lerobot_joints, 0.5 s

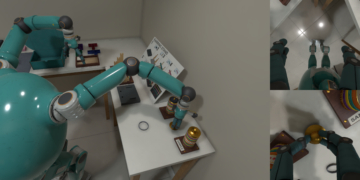R joints 132 49 117 77 68 76 -97, 394 -659 32, -1 0 -100, -100 -9 1, 18, tips 0 -18 144, 12 16 145, -12 18 146. L joints 135 60 -71 107 -66 99 -9, 440 80 190, 0 0 -100, 0 -100 0, 126, tips 0 75 145, 12 -74 147, -12 -74 147. Torso joints 341. Base. Camera -178 -639 758, 67 29 -69, 45 -89 6
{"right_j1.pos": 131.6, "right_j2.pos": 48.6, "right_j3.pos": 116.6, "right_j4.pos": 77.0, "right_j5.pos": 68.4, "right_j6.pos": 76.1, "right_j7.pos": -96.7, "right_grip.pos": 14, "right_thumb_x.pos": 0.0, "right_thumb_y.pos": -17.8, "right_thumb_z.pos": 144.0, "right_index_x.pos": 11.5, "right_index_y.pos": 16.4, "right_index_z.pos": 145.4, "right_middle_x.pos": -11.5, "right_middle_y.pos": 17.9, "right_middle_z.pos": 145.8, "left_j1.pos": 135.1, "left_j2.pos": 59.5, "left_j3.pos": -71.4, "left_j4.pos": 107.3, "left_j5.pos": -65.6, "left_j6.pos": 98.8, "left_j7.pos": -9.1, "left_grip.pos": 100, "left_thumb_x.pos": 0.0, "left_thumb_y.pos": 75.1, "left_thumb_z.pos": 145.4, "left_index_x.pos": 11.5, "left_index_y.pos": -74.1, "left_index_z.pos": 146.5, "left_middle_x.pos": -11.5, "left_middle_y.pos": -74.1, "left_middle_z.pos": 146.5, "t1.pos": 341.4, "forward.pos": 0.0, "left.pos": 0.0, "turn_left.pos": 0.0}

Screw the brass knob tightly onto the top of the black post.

{"right_j1.pos": 140.7, "right_j2.pos": 47.1, "right_j3.pos": 106.7, "right_j4.pos": 71.1, "right_j5.pos": 62.5, "right_j6.pos": 86.5, "right_j7.pos": -94.6, "right_grip.pos": 2, "right_thumb_x.pos": 0.0, "right_thumb_y.pos": 4.8, "right_thumb_z.pos": 133.2, "right_index_x.pos": 11.5, "right_index_y.pos": -1.2, "right_index_z.pos": 138.5, "right_middle_x.pos": -11.5, "right_middle_y.pos": -2.0, "right_middle_z.pos": 138.0, "left_j1.pos": 135.1, "left_j2.pos": 59.5, "left_j3.pos": -71.4, "left_j4.pos": 107.3, "left_j5.pos": -65.6, "left_j6.pos": 98.8, "left_j7.pos": -9.1, "left_grip.pos": 100, "left_thumb_x.pos": 0.0, "left_thumb_y.pos": 75.1, "left_thumb_z.pos": 145.4, "left_index_x.pos": 11.5, "left_index_y.pos": -74.1, "left_index_z.pos": 146.5, "left_middle_x.pos": -11.5, "left_middle_y.pos": -74.1, "left_middle_z.pos": 146.5, "t1.pos": 341.5, "forward.pos": 0.0, "left.pos": 0.0, "turn_left.pos": 0.0}
